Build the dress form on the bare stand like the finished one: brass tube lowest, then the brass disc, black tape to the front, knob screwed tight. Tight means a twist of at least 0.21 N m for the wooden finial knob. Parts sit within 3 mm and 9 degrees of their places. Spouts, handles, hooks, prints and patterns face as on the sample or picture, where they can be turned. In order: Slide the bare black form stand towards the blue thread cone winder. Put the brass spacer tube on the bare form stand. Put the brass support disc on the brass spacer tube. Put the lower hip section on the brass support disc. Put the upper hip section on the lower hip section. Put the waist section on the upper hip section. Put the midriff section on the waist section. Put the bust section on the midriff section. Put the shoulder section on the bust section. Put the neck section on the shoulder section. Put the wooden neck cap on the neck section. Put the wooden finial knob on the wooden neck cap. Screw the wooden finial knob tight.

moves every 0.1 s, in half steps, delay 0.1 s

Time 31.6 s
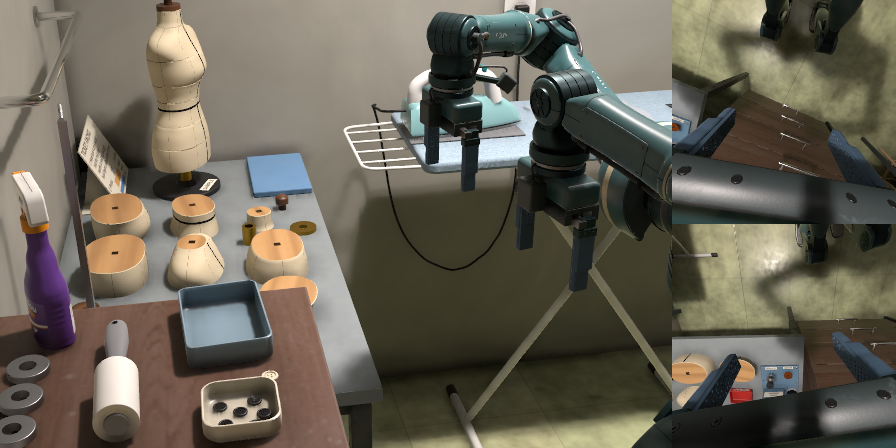C525 R539637583500600501534501406110e586599639 L561638506501600501536500407110e598595442

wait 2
R499500502499504502500
R499500506497510501500
R496500510493516500500e509508508
R494498513492522502500e514508511
R493498515489528503500e517512515
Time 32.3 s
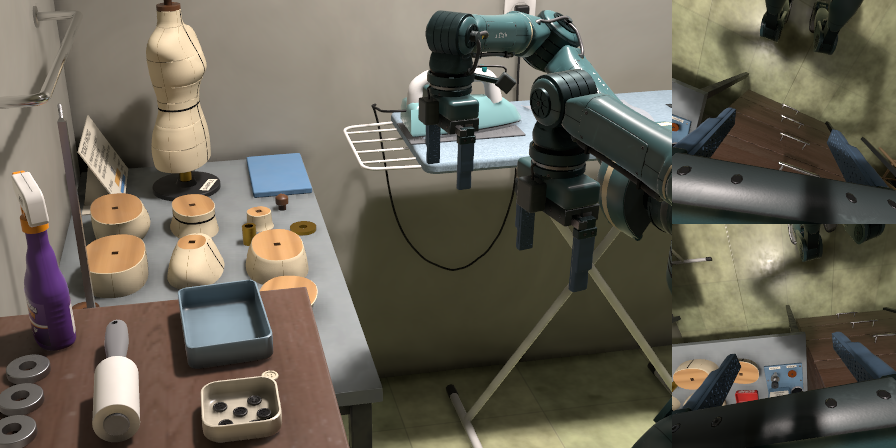C525 R538637584499600497525497403110e587600640 L561639506501600501536500407110e598595442

R492500516487532502500e517518518
R490502520484536499500e518524520
R490502520481540500500e518528520
R488504519479544499500e517534522
R488506516477546495500e515536521
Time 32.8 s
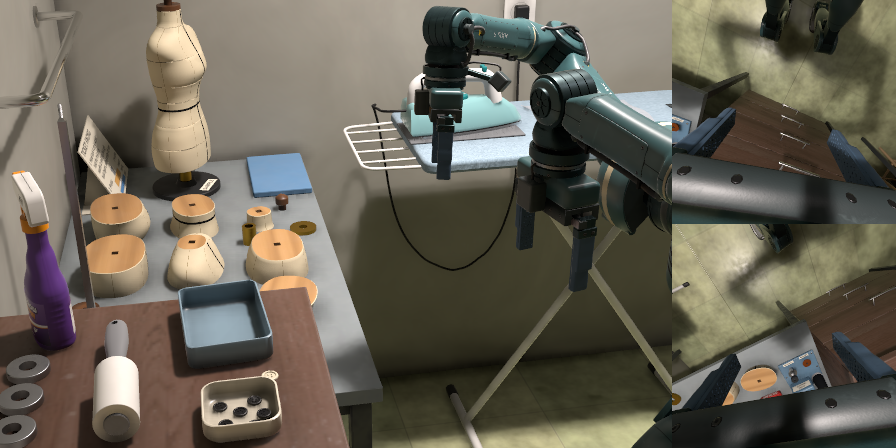C525 R536637589494598483491482402110e592606645 L561639506501600501536500407110e598595442

R484508514475548494500e513538520
R482510510475550491500e510542518
R482510506472548488500
R480510497471546487500e501548514
R479510492470546484500e495548511
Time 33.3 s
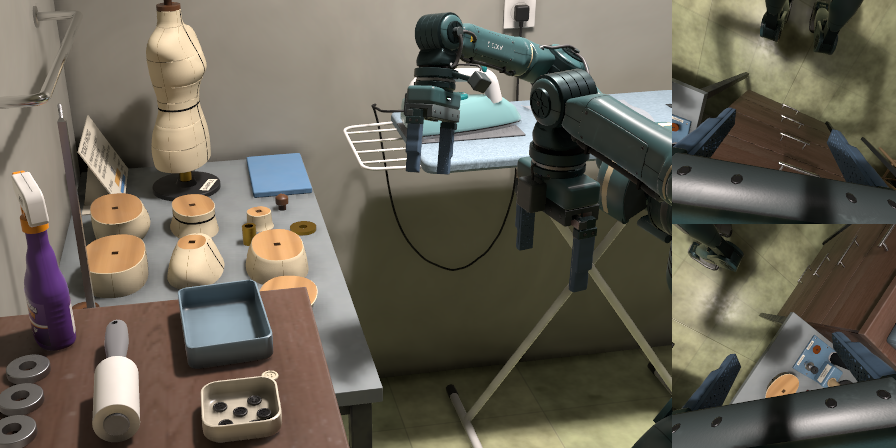C525 R531640592490592462447462424110e595617650 L561639506501600501536500407110e598595442

R478510486471544482500e491542506
R477508481470542479500e486542503
R476506474471540478500e481540500
R475504468474536477500e473538498
R475502464477532476500e469532493
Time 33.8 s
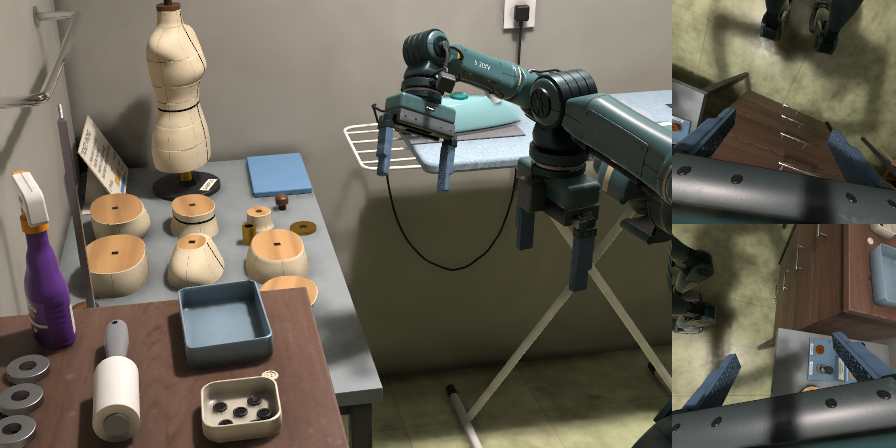C525 R525642587486581442416460464110e592630652 L561639506501600501536500407110e598595441

R477498460478530475500e469522493
R480496460480526476500
R481492458483524478500
R481492458486522477500e469512486
R485490460488520478500e472502488 Le500496500
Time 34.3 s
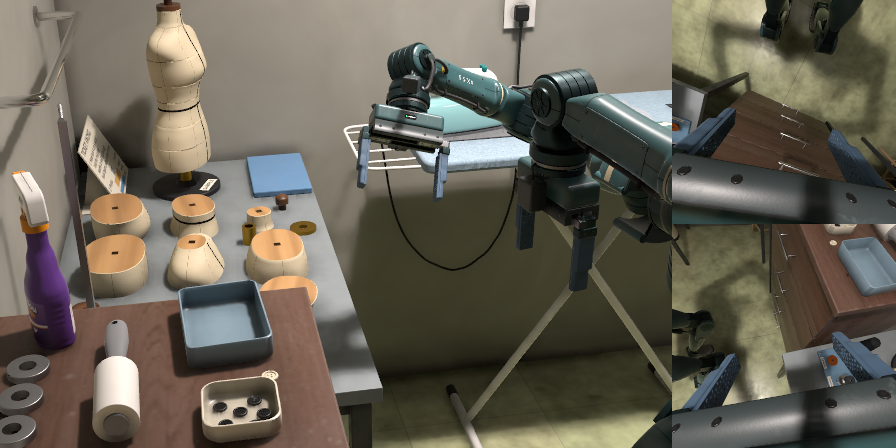C525 R519641575487572431403477495110e584636649 L561638506501600500536500407110e598595442

R487490464490518482500e476496485
R489486465492516483500e477496488 Le502500501
R491490469493514484500e481496486
R492490474494512487500e486496489
R494492480495510490500e487492490
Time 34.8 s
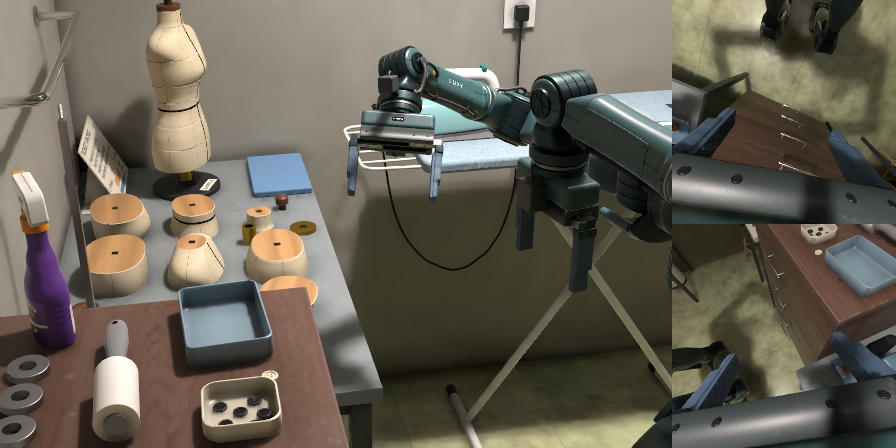C525 R516638566488568427401494511110e576636645 L561639506501600500536500407110e598595442

R496492483497506493500e491490492
R496494488499504494500
R497498493
hold
R501500498500502500500
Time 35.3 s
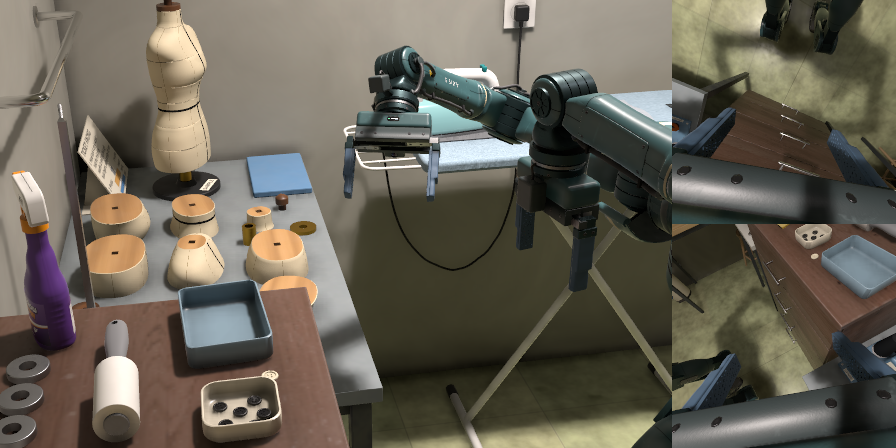C525 R514637562488567427401500516110e574635644 L561638506501600500536500407110e598595442

hold
R500500500500500500500
hold
R499492502e500492500 L500492500e498496499
R500478500e500480500 L500480500e498482499
R502470501e500470500 L500470500e500470500
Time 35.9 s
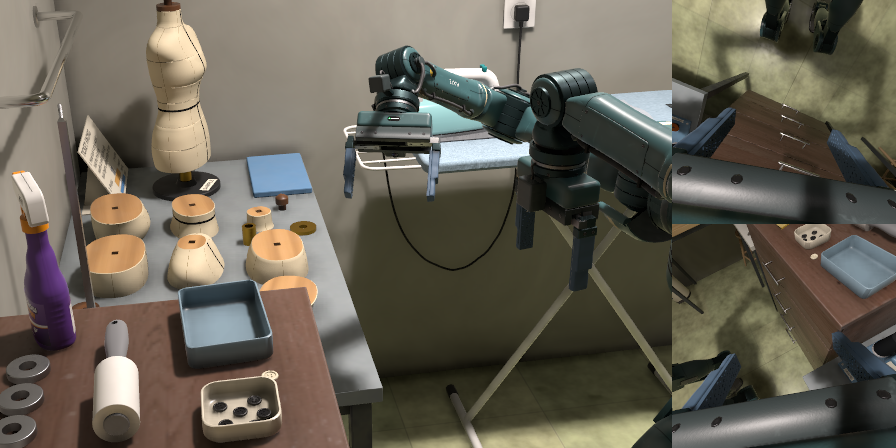C525 R514636562488567427401500517110e574634644 L561638506501600501536500407110e598595442

R502474501e502472501 L500474500e500472500
R500486500e500484500 L500486500e500484500
hold
hold
hold
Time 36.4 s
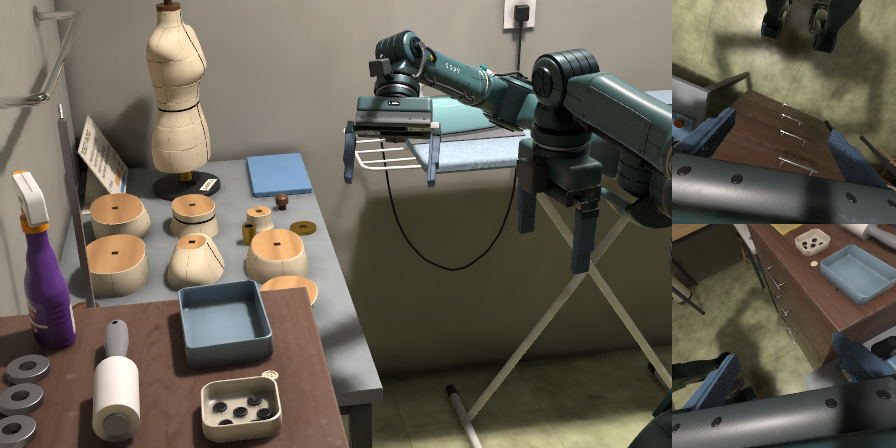C525 R514631562488567427401500517110e574629644 L561633506501600500536500407110e598589442

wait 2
B500498500
B501495501
B502493502
B502491503
B503488503
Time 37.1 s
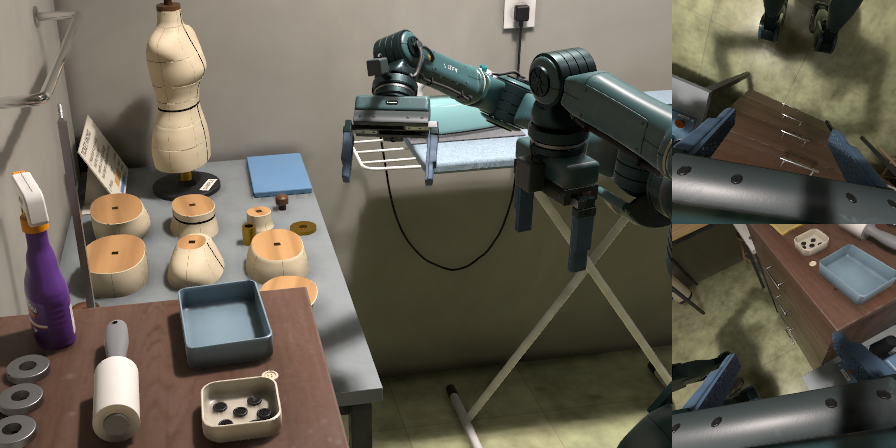C525 R513631564488567427401500516110e573629645 L560633507501600500536500407110e597589443

B503485504
B504483504
B504481505
B505479505
B505477506
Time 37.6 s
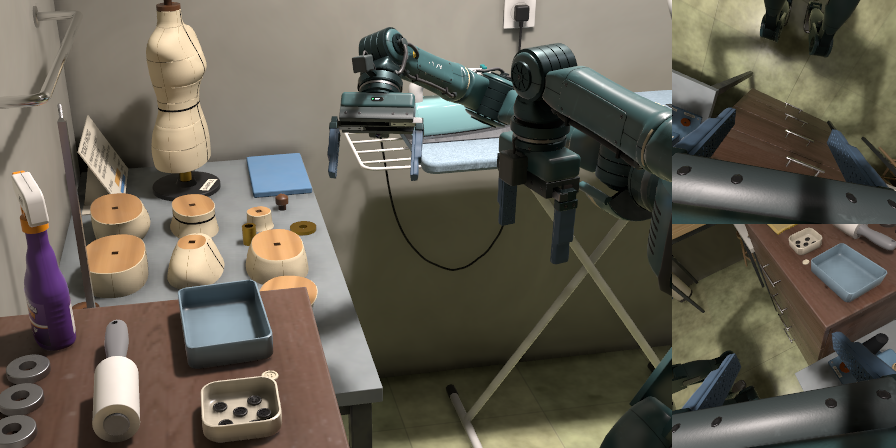C525 R508631569489567427401500515110e566629651 L556633513501600501537500407110e594589449

B506475506
B507473507
B507471508
B507469508
B507467508
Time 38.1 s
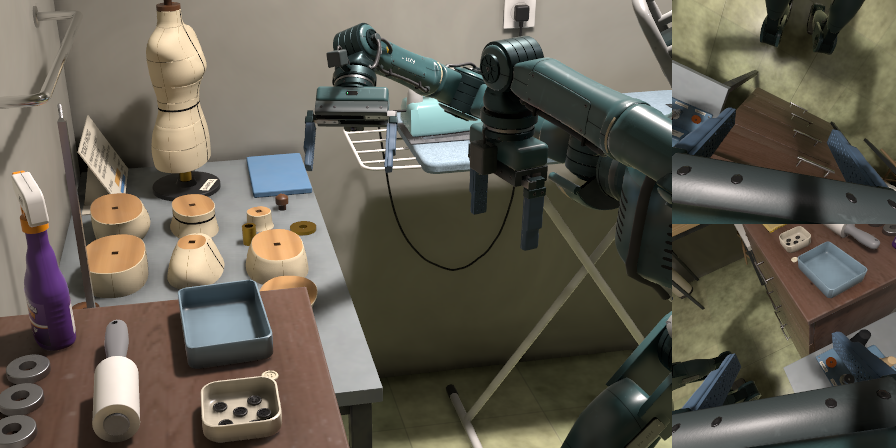C525 R499631577491567426401500512110e554629661 L548633523501600501540500408110e588589460

B508466508
B508466509
B508465509
B508463509
B509462510
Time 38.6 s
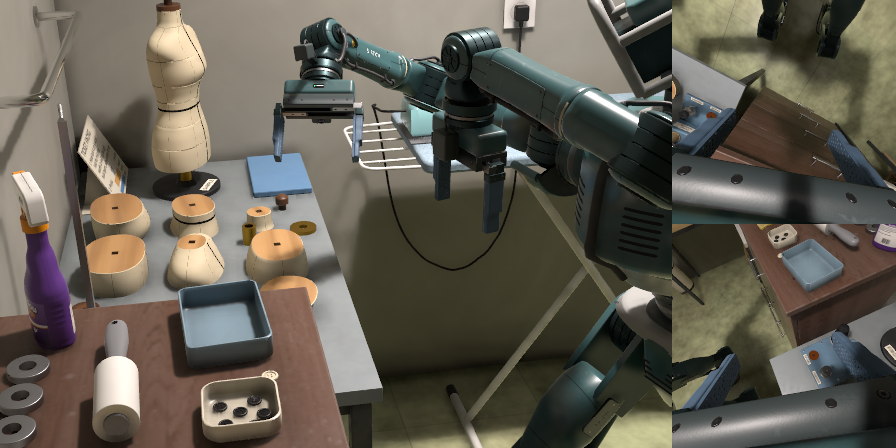C525 R486631588493567426400500509110e539629674 L538633536501600501543500410110e579589475

B509462510
B509461510
B509461510
B509461510
B509461510
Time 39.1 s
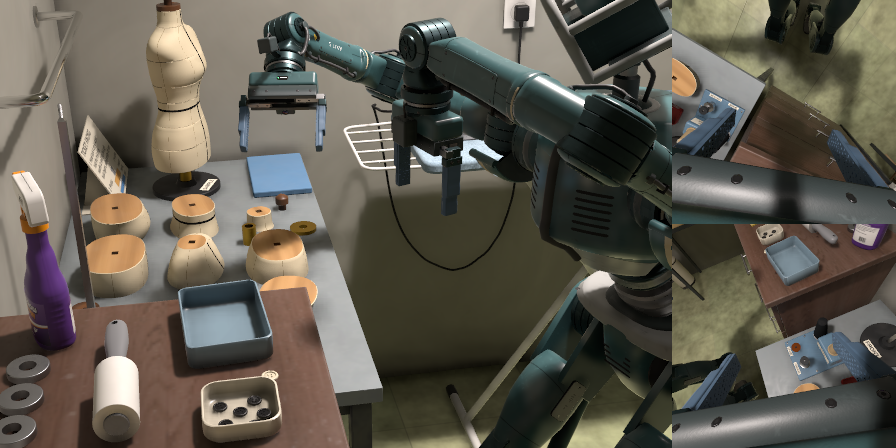C525 R472631601496567426400500505110e521629688 L525633550501600501546500411110e569589490

B509461510
B509462510
B509463509
B509463509
B508464509
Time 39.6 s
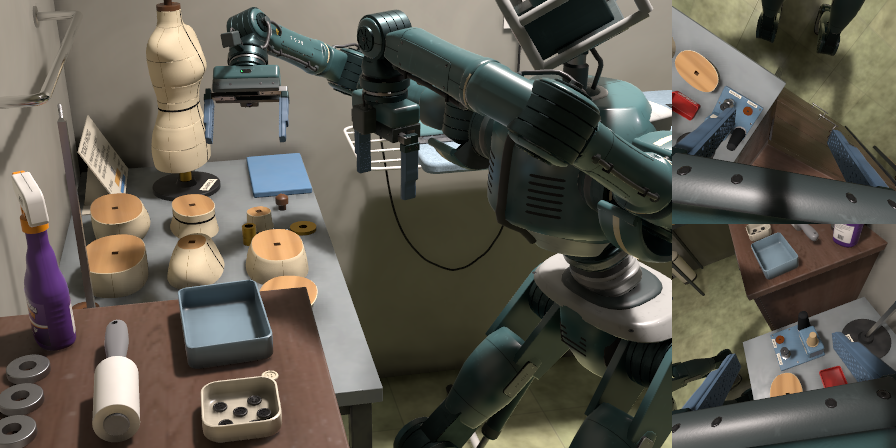C525 R457631612499567426400500501110e503629702 L512633564501600501549500413110e558589506

B508465509
B508466509
B508467508
B507469508
B507470508
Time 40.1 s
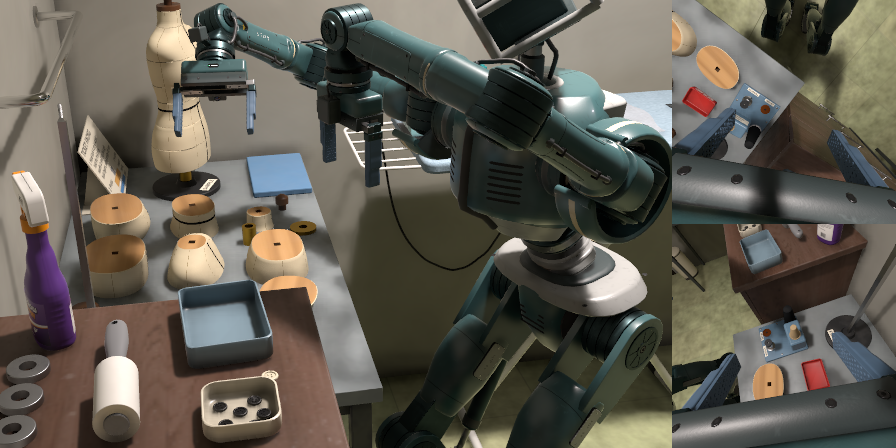C525 R443631622502567426400500498110e486629713 L499633575501600501552500415110e548589519

B506472507
B506474506
B505476506
B505478506
B505481505
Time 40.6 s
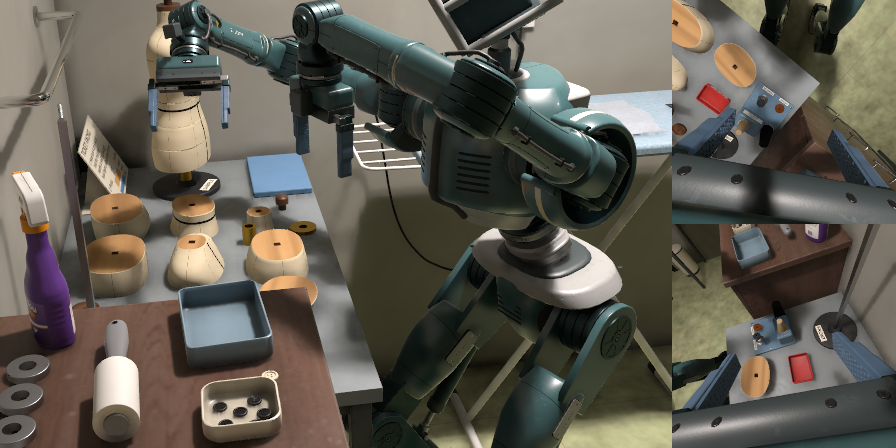C525 R432631630504567426400500495110e472629722 L489633585501600501555500416110e539589529

B504483504
B503485504
B503487504
B503490503
B502492502
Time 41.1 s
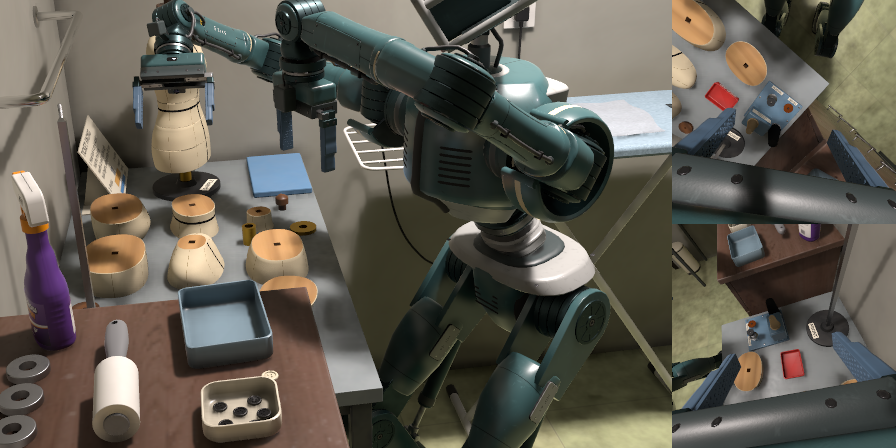C525 R425631634505567426400500493110e464629727 L483633590500600501556500417110e534589535

B501494501
hold
hold
hold
hold
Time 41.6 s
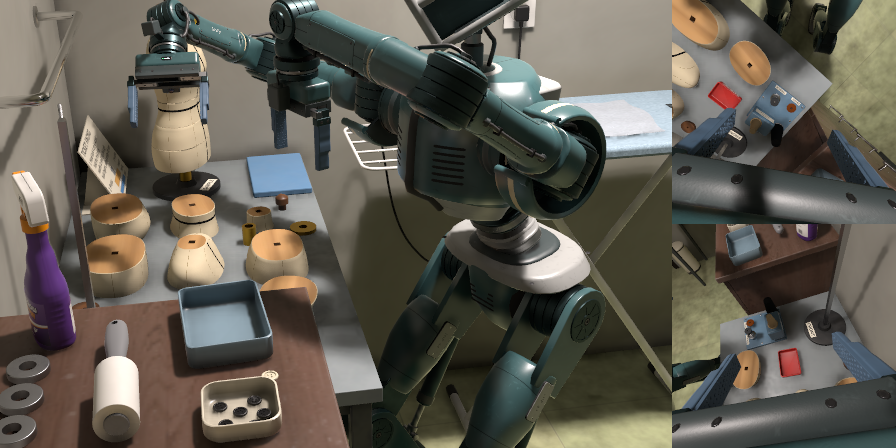C525 R423631635505567426400500493110e462629728 L482633591501600501556500417110e533589537

hold
R494512494
R489526484
R478546470498498499500
R469564460496498500500
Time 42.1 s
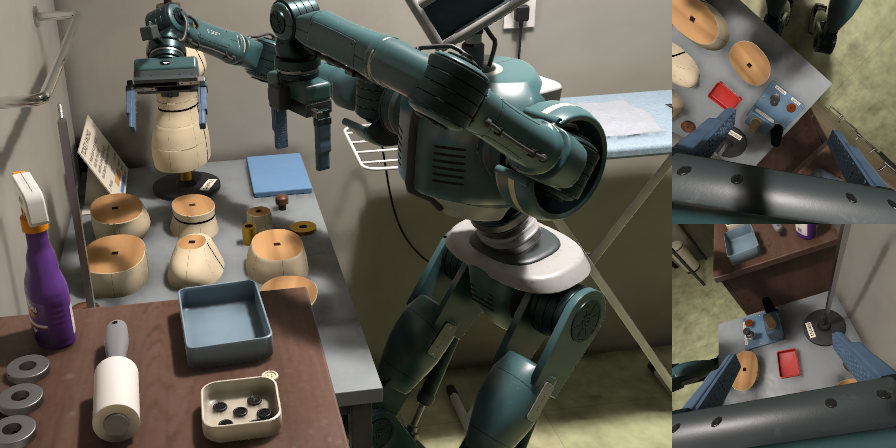C525 R422634633505567426400500493110e461629727 L482633591500600501556500417110e533589537

R463576454496498500500
R460578450497498501500
R460580450497498501500
R460580450496498500500
R460580450496498500500
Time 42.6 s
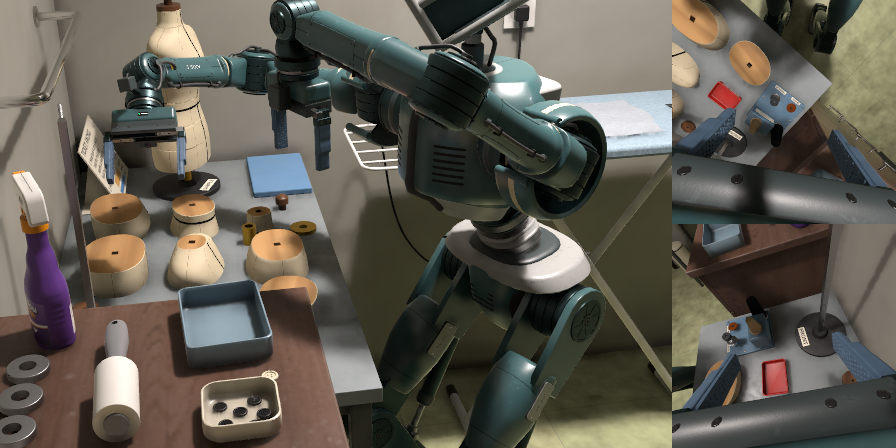C525 R412654621507565424400500490110e454634719 L482633591500600501556500417110e533589537

R462580451497498501460
R462580451497498501460e472524445
R460580450496498500460
R460578450496500500460
R462578451497500501464
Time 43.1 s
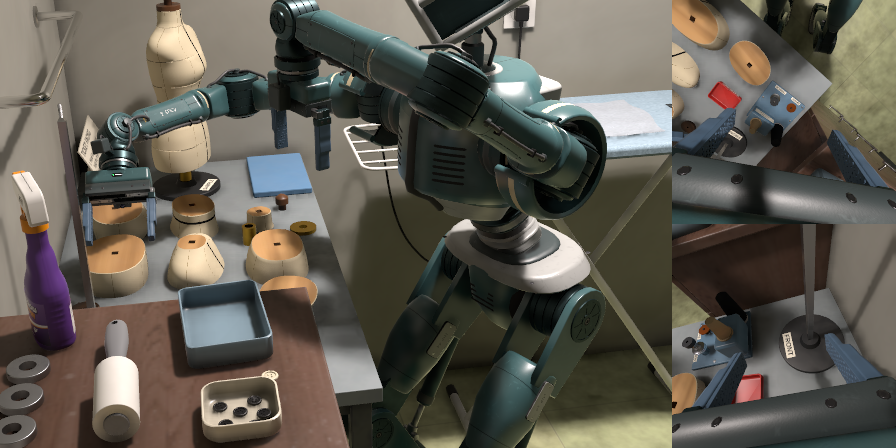C525 R401677607510562422401500487089e446641705 L482632591500600501556500417110e533589537

R464574452497498501500
R466570456497498501500
R475552468497500501500
R484532481
R492512490
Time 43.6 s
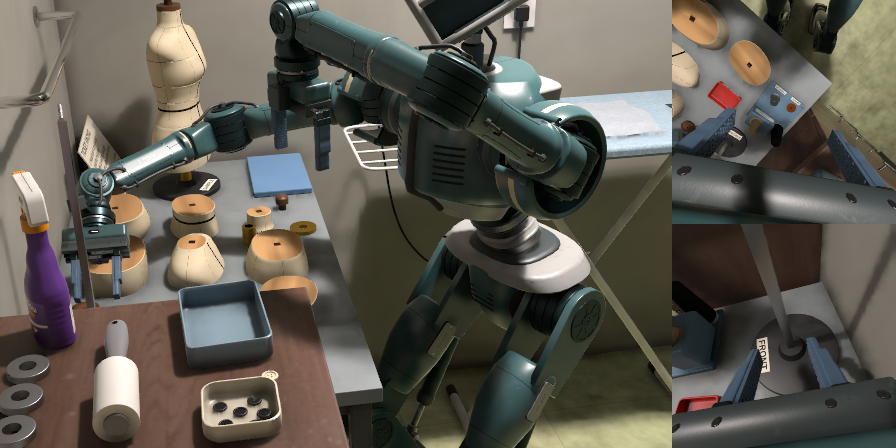C525 R392696595512560421401500485053e443652685 L482633591500600501556500417110e533589537

R498504499500500500500
R499500502
hold
R501502498
R501510491
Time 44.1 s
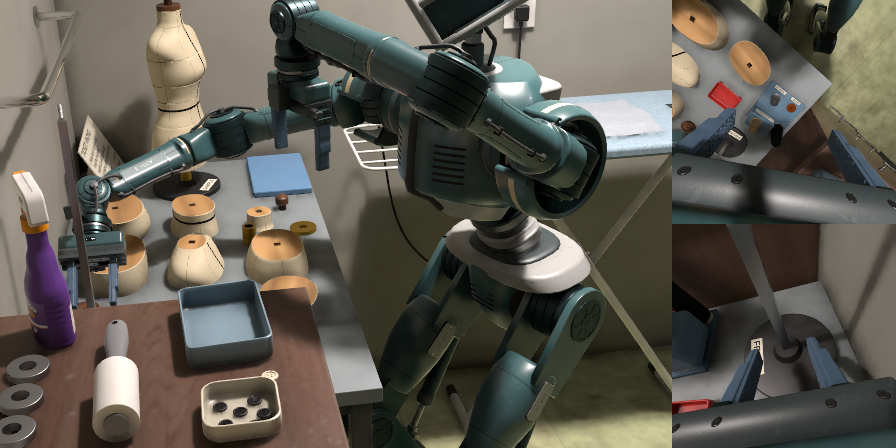C525 R391698594512559420401500485053e443653683 L482633591500600501556500417110e533589537

R503522483
R505534473
R508540465
R507532466
R505522473
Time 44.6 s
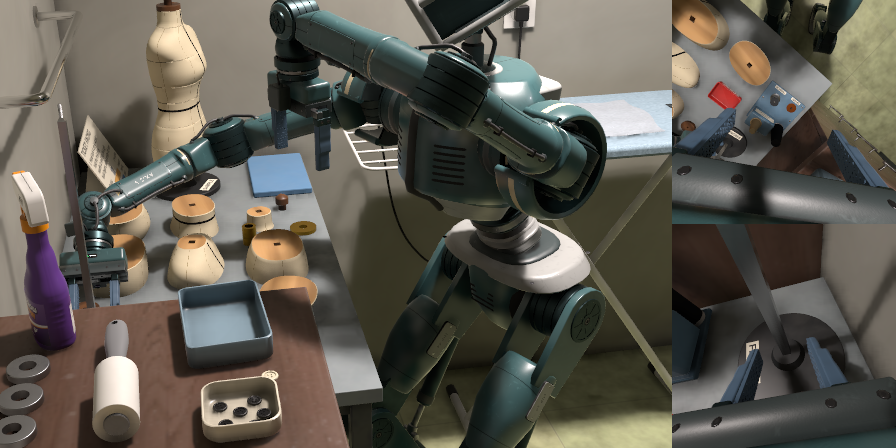C525 R392705588512559420401500485053e443656677 L482633591500600501556500417110e533589537

R502512478
R503508480
R501504487
hold
hold
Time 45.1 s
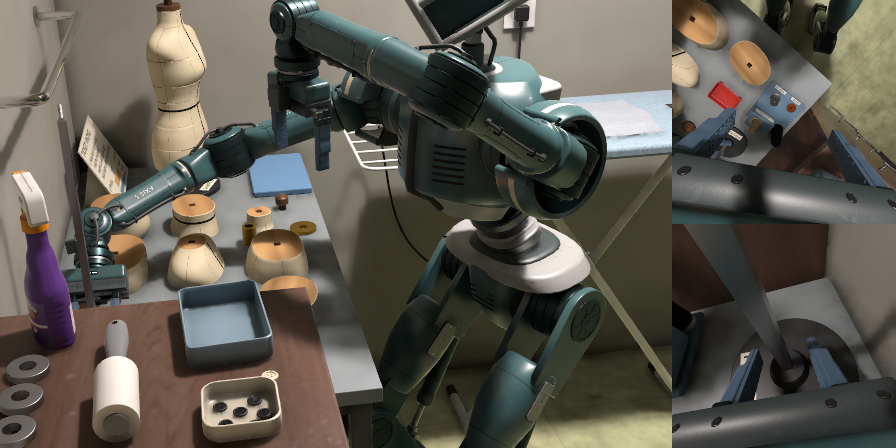C525 R393709582512559420401500485053e444658670 L482633591500600501556500417110e533589537

R502498501500500500460
R500500500500500500460
R500500500500500500460
R500500500500500500460
hold
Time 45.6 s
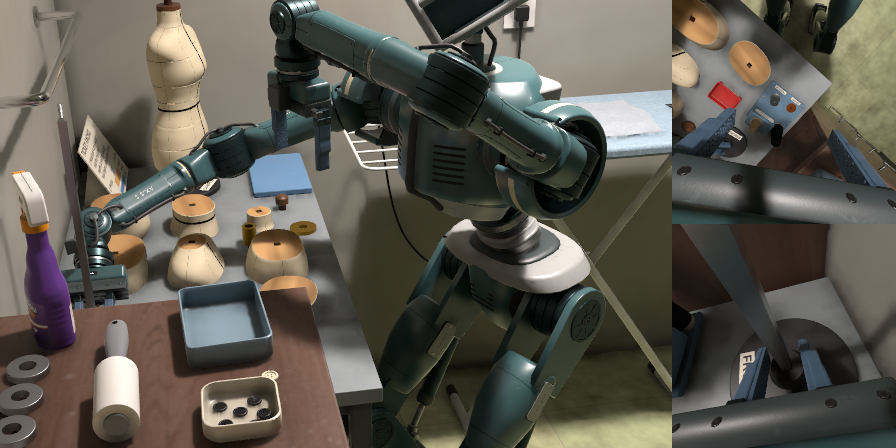C525 R393709582512559420401500485030e444658670 L482633591500600501556500417110e533589537

hold
hold
hold
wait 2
R504500500
R509500501
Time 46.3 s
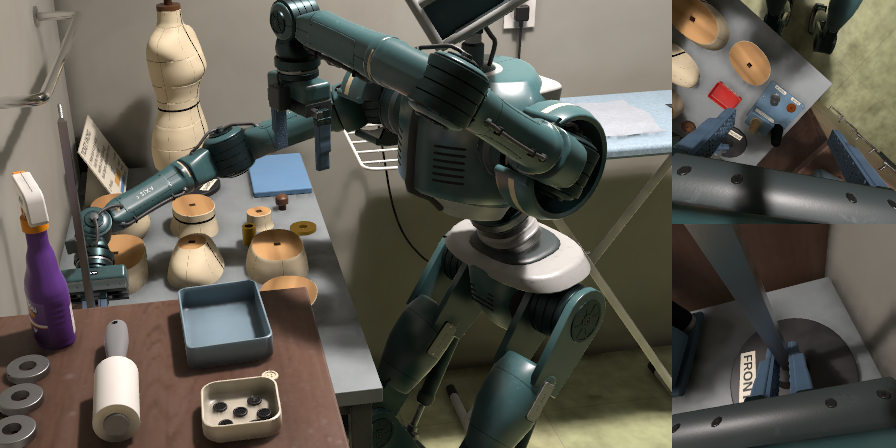C525 R393709582512560420401500485012e444658671 L482633591500600501556500417110e533589537

R513500501
R518500502
hold
R514500499
hold
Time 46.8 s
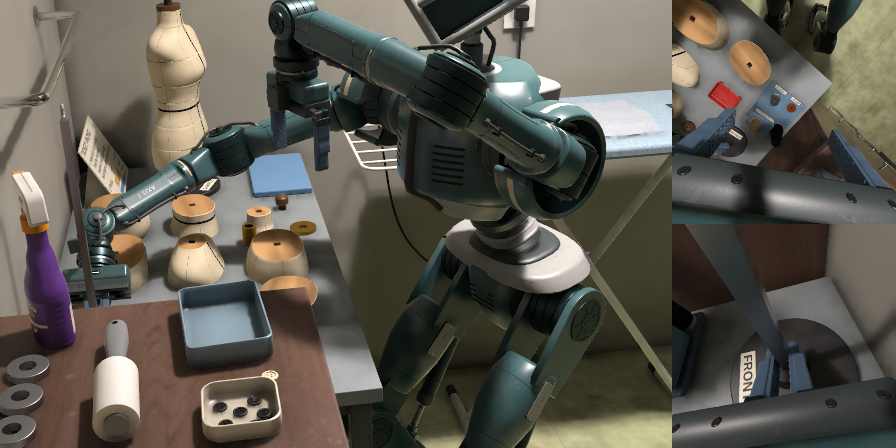C525 R394709582511559420401500486012e444658673 L481633591501600501556500417110e533589537

hold
R522500499
R533500499
R545500499
R555500499
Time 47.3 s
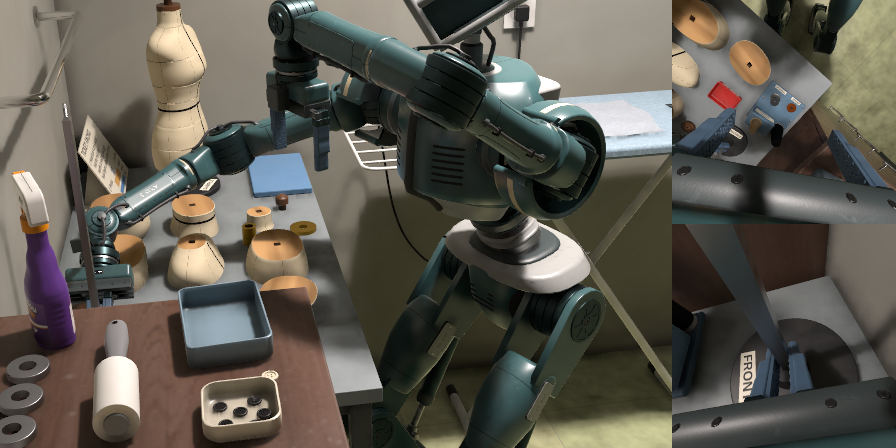C525 R395709583509559420401500488012e444658676 L481633591501600501556500417110e533589537

R558500498
R561500496
R560498494
R560498494
R554498496
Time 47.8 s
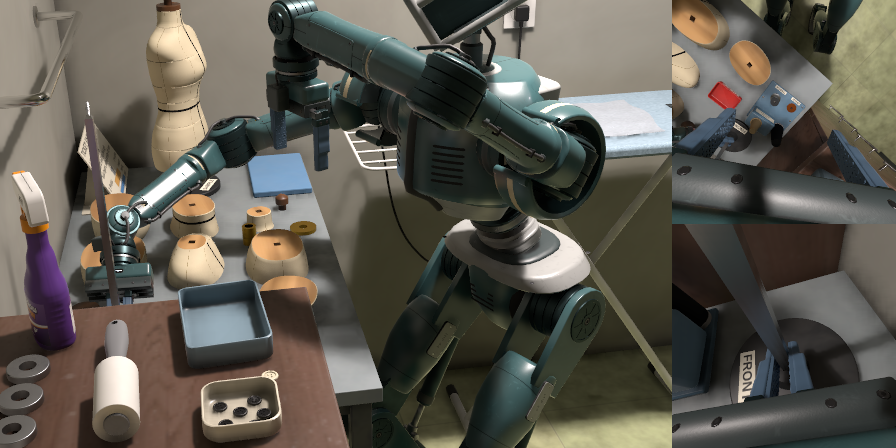C525 R403709584509559420401499489012e445658685 L481633591501600501556500417110e533589537

R550496495501492498540
R539496494500492500540
R525496494500494500537
hold
hold
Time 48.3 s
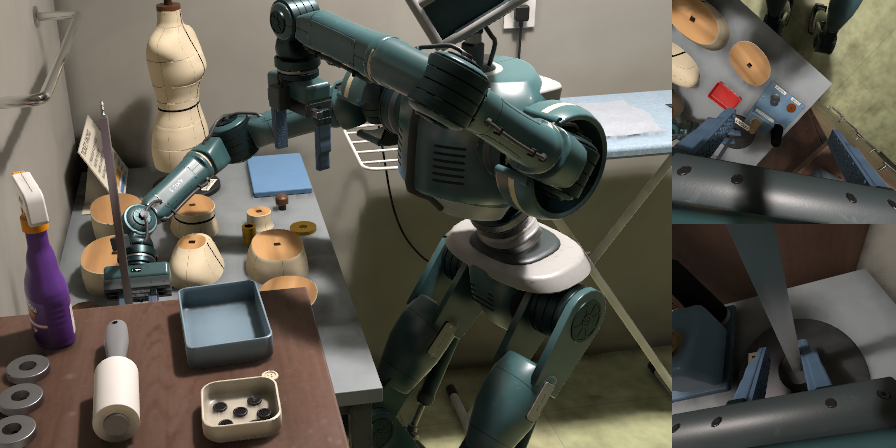C525 R411708583511560420401499486039e445657688 L482632591500600501557500417110e533589537

hold
hold
hold
R498492511e498488511
R496482526
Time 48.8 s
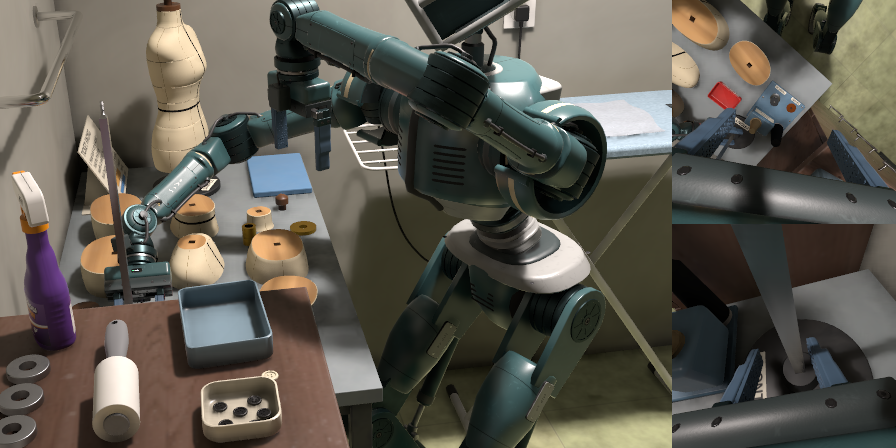C525 R412708583512560421401500485053e445657688 L482633591500600501556500417110e533589537

R492464547
R491452565
R494450571
R500456573
R512468580
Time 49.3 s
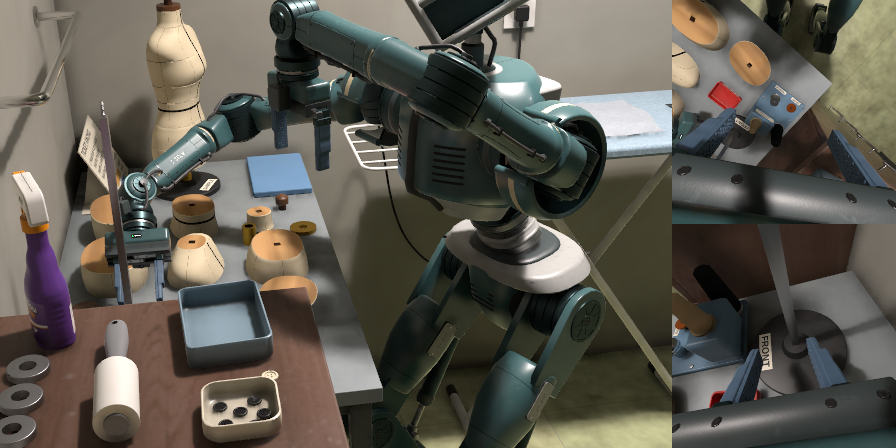C525 R410697599511560421401500486053e447651701 L482633591500600501556500417110e533589537

R527482589503500499500
R539492592
R545496591502500501500
R545500591500498500500
R542502592497494498500
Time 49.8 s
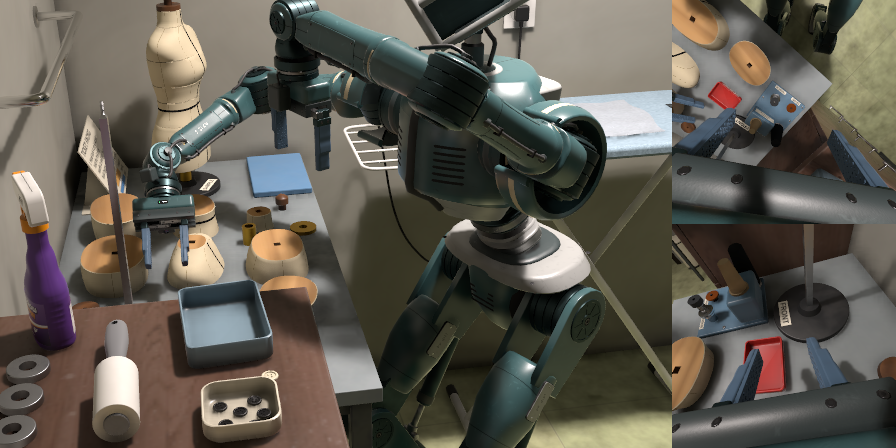C525 R419693624510561421401499486053e457643722 L482633591501600501556500417110e533589537

R539502592492490498500
R538502594488486497500
R535502596486484496500
R532504597488486497500
R531506594
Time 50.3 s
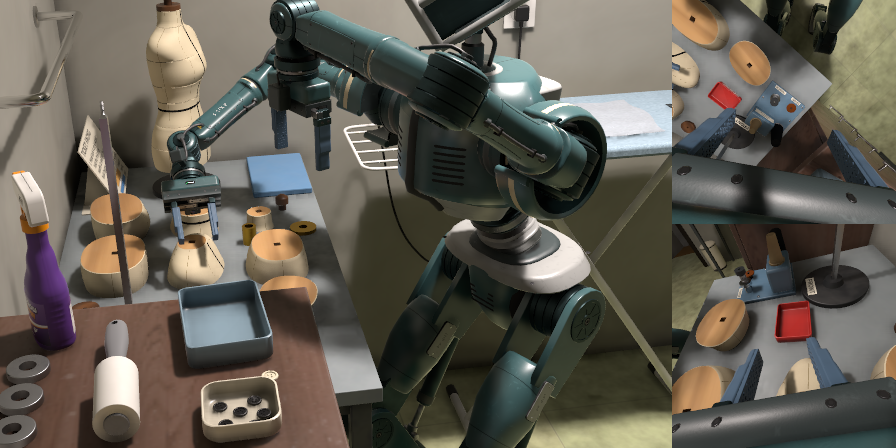C525 R430694650521553418403500476053e471633736 L482633591500600501556500417110e533589537

R533508595e544466527
R535510596504502500500
R533512595506504501500
R533512595509506501500
R533512595511508502500
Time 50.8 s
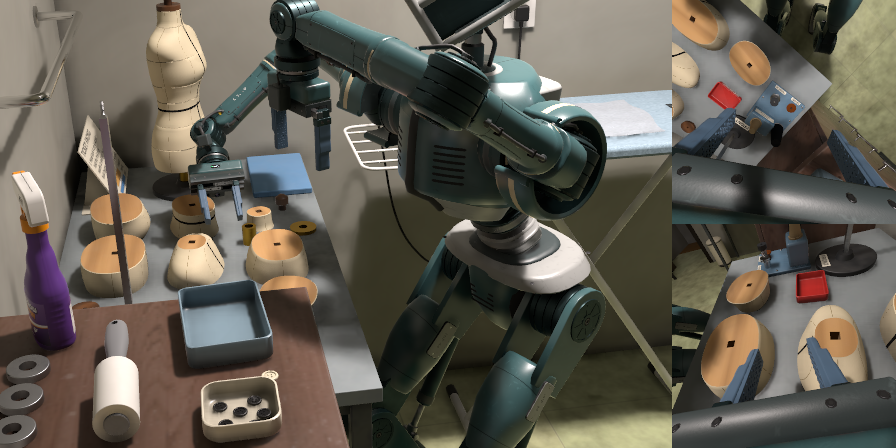C525 R439696677520554418403500476053e484623743 L482633591500600501556500417110e533589537

R533512591511508502500
R530512582511508502500
R521510562509506501500
R514506539506504501500
R507502519
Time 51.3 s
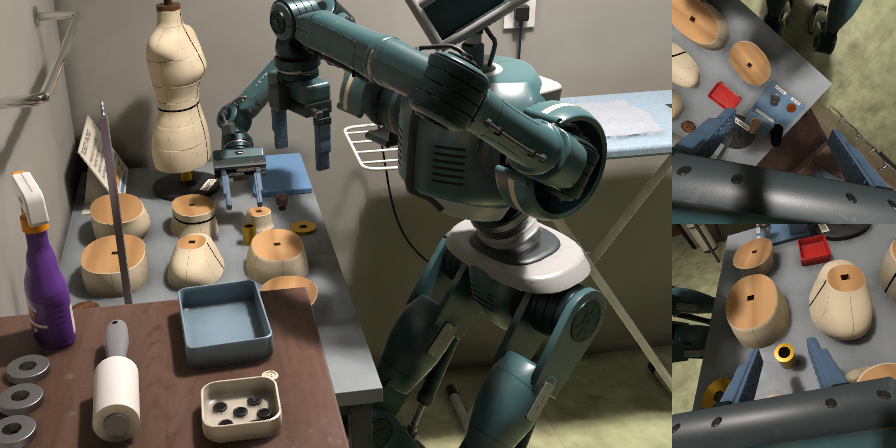C525 R447699699513561422401500484053e494614746 L482633591500600501556500417110e533589537

hold
hold
R500512493501502498500
R502524485
R502536478
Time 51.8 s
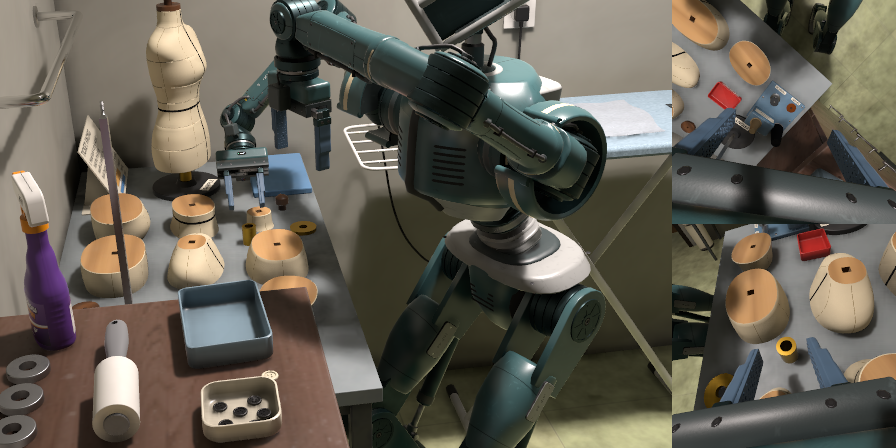C525 R448701699512562423401500485053e495614746 L482633591500600501556500417110e533589537

R501542475
R504536479
R503528483
R503522488
R502518489
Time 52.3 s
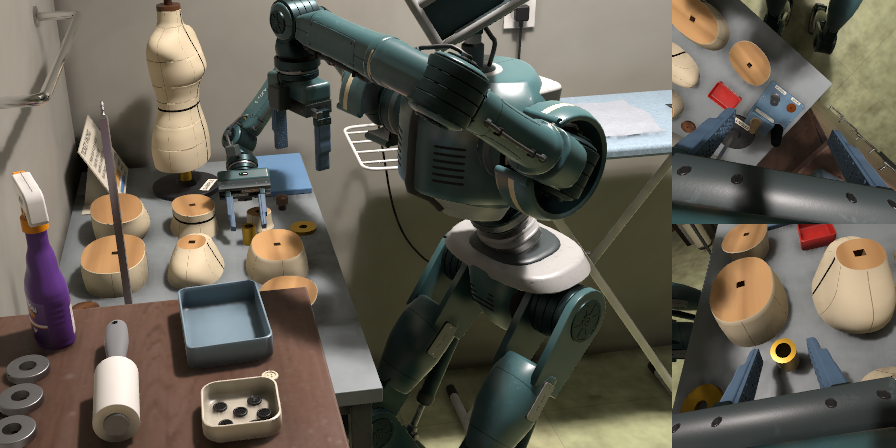C525 R449710693512562422401500485053e490618745 L482633591500600501556500417110e533589537

hold
hold
R500500500500500500460
R500500500500500500460
R500500500500500500460
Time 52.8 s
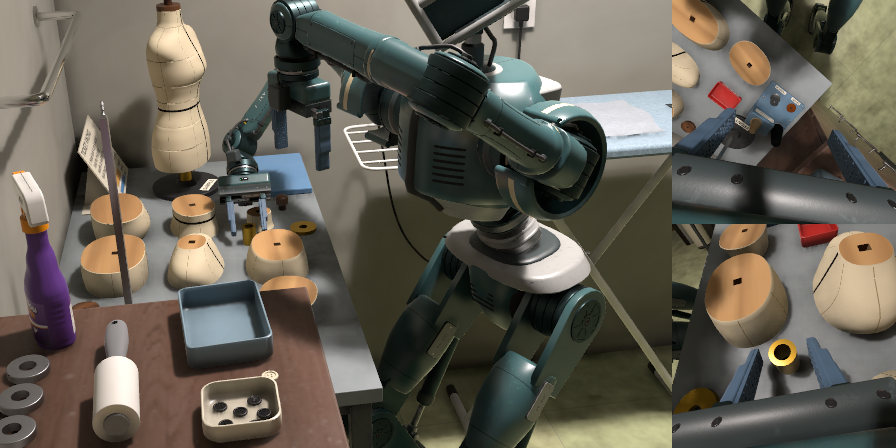C525 R449712692512562423401500485049e489620745 L482633591500600501556500417110e533589537

R500500500500500500460
R500500500500500500464
hold
hold
hold
R500486500
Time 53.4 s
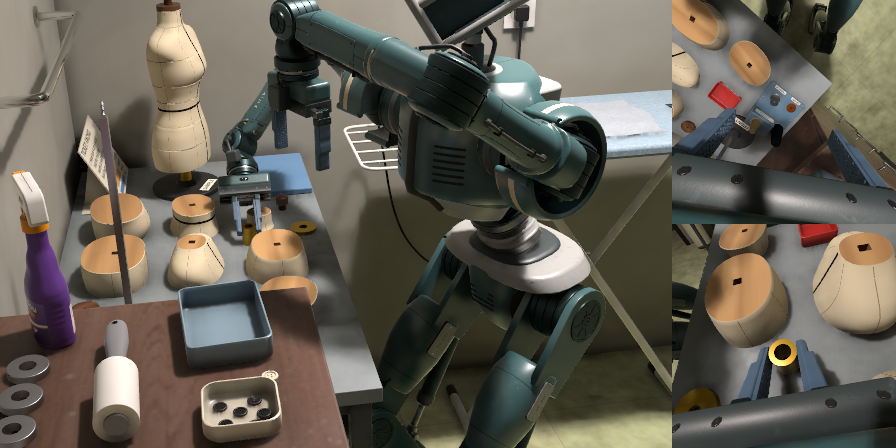C525 R449712692512562423401500485029e489620745 L482633591500600501556500417110e533589537

R498472499
R497466493
R493464484
R485450463
R478436444
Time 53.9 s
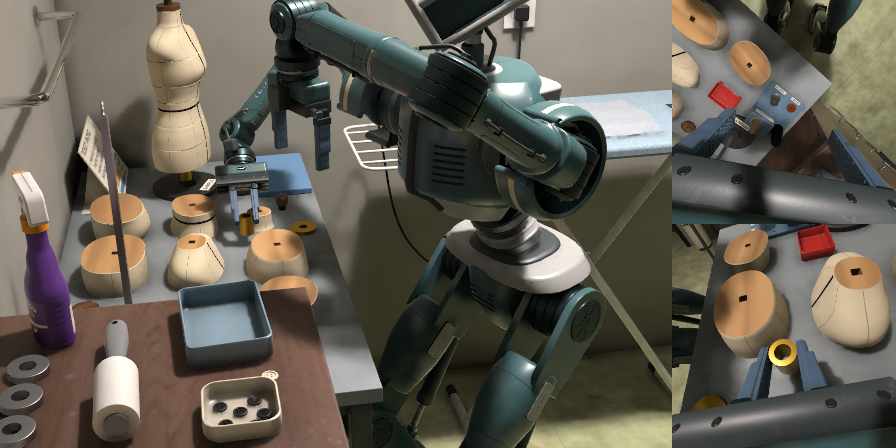C525 R448704690512562423401500485029e491616745 L482633591501600501556500417110e533589537

R474428432
R471428428
R471426428
R472426427
R472426427e480512495
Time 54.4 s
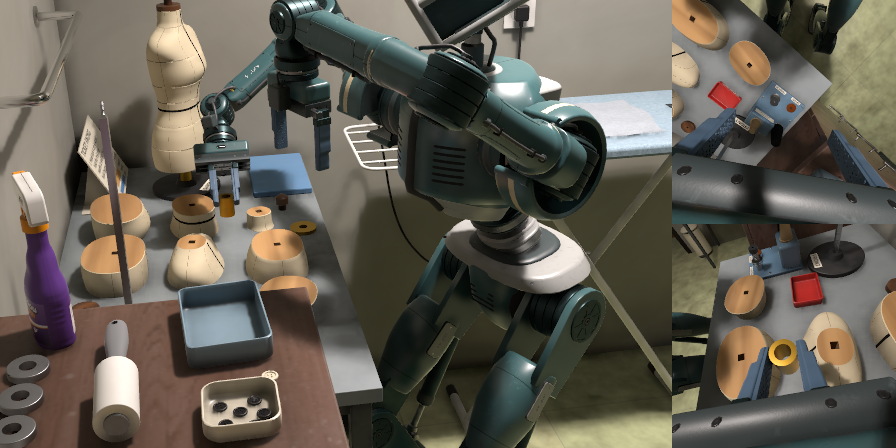C525 R440684671512563423401500485029e491613745 L482633591501600501556500417110e533589537

R471424428e472518492
R472422431e469524493
R472424431500500500500e459526487
R472422431e450538481
R472422431
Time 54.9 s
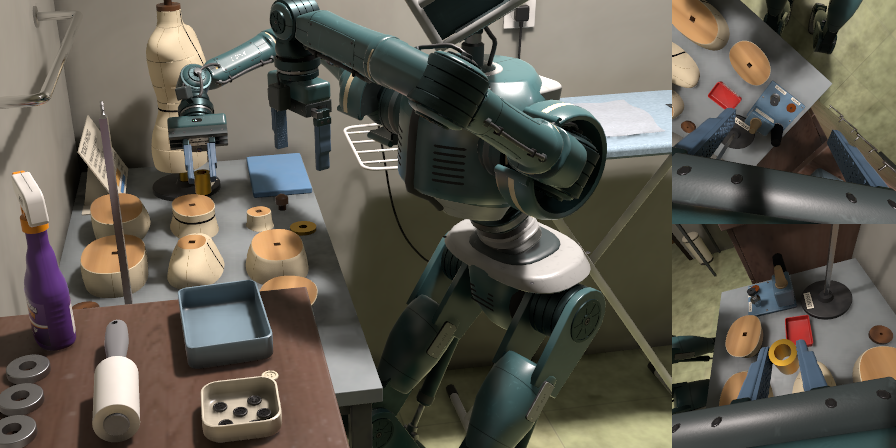C525 R432663651512563423401500485029e483618742 L482633591500600501556500417110e533589537

R472420431497500501500
R474420432
R474420432
R474420432500504500500
R473422429500506500500
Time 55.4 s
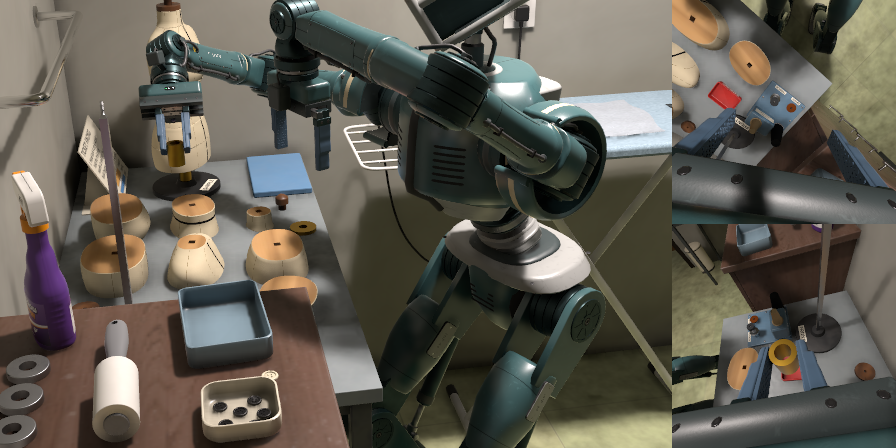C525 R424641632512563423401500485029e463638729 L482633591500600501556500417110e533589537

R474424428497506501500
R474424428497506501500
R474426428500506500500
R475426426500508500500
R473426425499510502500
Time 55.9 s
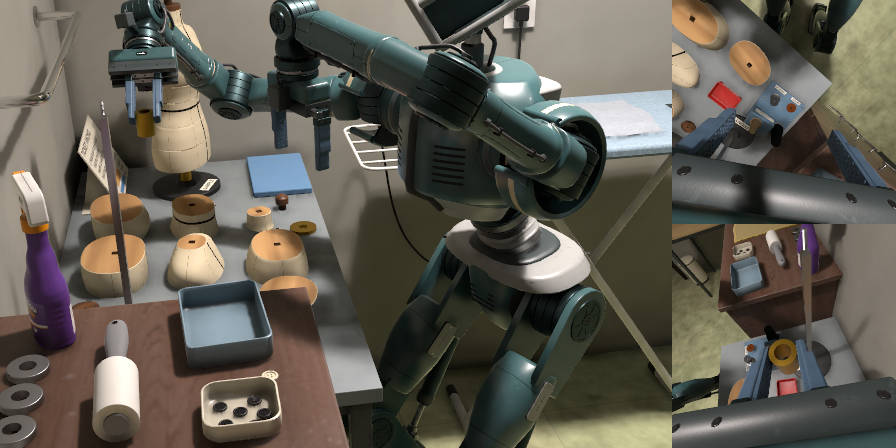C525 R416620612508563422400501491029e445639701 L482633591500600501556500417110e533589537

R473426425497510501500
R474428428497510501500
R474430428499510502500
R475436433500510500500
R481452451
